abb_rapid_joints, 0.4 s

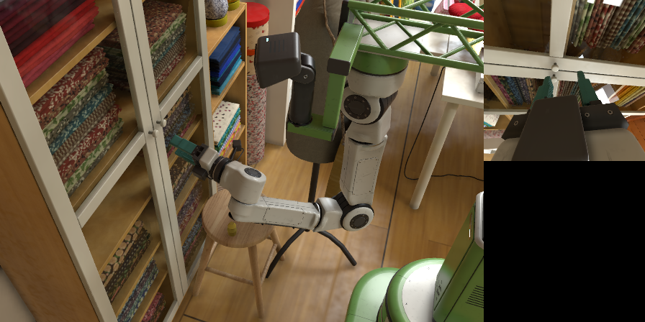R joints 13 -10 -47 120 -81 -45 -47, 778 122 1041, 97 -22 9, -1 34 94, 50. Torso joints 442. Camera 287 950 1929, 25 -66 -71, -94 -34 -1
MoveAbsJ [13.4,-9.6,-47.0,119.5,-81.0,-45.0,-46.8], vmax, fine, tool0;
g_MoveTo 49.6;
Set_torso [441.7];

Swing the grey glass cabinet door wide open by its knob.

MoveAbsJ [15.3,-6.9,-44.8,116.5,-77.5,-43.6,-42.9], vmax, fine, tool0;
